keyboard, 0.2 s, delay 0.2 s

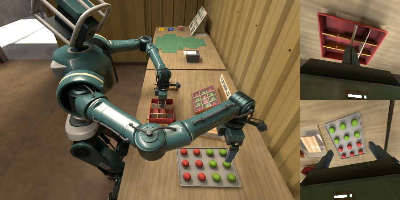R 265 559 408, -1 100 0, -10 0 -100, 110. L 47 669 790, -4 100 0, -9 0 -100, 2. Base. Camera 746, -2 62 78, 100 4 0

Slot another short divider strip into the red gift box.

L> a1 f2 l1 x2
